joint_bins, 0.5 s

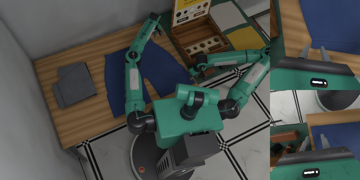R joints 109 52 -120 133 -92 72 -122, 413 -218 65, 0 0 -100, -34 94 0, 41. L joints 87 -3 -92 32 91 -86 51, 785 7 65, 0 -1 -100, -27 96 -1, 41. Torso joints 539. Base. Camera -282 352 1559, 40 -9 -91, -16 -99 3

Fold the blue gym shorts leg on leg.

113 125 122 123 109 119 132 95 118 122 128 113 123 136 119 95 128 128 128 128
